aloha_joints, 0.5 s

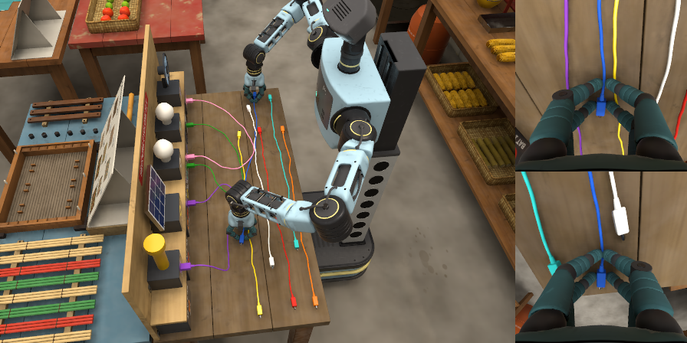R joints 45 95 -73 130 74 -66 46, 311 -359 17, 0 1 -100, 99 -12 0, 0, tips 19 -5 133, 19 10 133, -19 15 131, -19 -15 131. L joints 92 69 -116 112 81 -68 37, 414 304 15, 0 0 -100, -99 13 0, 2, tips 19 13 131, 19 -5 131, -19 -15 131, -19 15 131. Torso joints 652. Base. Camera 427 995 1229, -6 -61 -79, -100 10 0
[1.614, 1.196, -2.021, 1.958, 1.417, -1.187, 0.654, 0.02, 0.019, 0.013, 0.131, 0.019, -0.005, 0.131, -0.019, -0.015, 0.131, -0.019, 0.015, 0.131, 0.790, 1.663, -1.278, 2.272, 1.297, -1.157, 0.800, 0.00, 0.019, -0.005, 0.133, 0.019, 0.010, 0.133, -0.019, 0.015, 0.131, -0.019, -0.015, 0.131, 0.652, 0.000, 0.000, 0.000]

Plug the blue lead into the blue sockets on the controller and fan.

[1.613, 1.196, -2.022, 1.959, 1.416, -1.188, 0.655, 0.00, 0.019, -0.022, 0.106, 0.019, 0.040, 0.085, -0.019, 0.033, 0.090, -0.019, -0.033, 0.090, 0.789, 1.660, -1.279, 2.269, 1.293, -1.155, 0.801, 0.00, 0.019, 0.032, 0.102, 0.019, -0.040, 0.084, -0.019, -0.033, 0.090, -0.019, 0.033, 0.089, 0.652, 0.000, 0.000, 0.000]
